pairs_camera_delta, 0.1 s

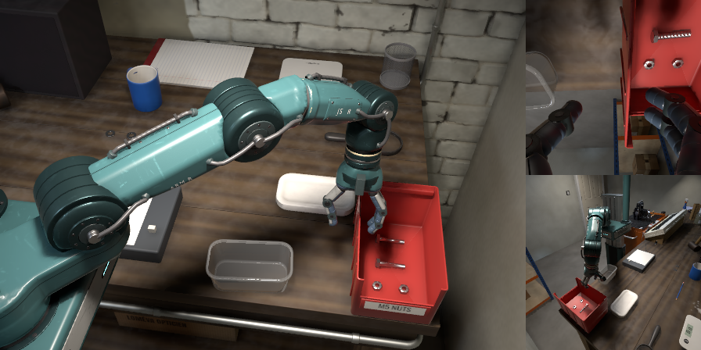R 161 84 961, -3 85 52, 99 10 -10, 53, tips 0 -34 122, 10 34 123, -10 34 123. Camera 897, -1 -69 -72

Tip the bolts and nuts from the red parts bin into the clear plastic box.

position x=+0 y=+21 z=+23 rotation rx=+0.1 ry=+0.1 rz=-0.1 grip=+1 thumb thumb_x=+0 thumb_y=+0 thumb_z=+0 index index_x=+0 index_y=+0 index_z=+0 middle middle_x=+0 middle_y=+0 middle_z=+0
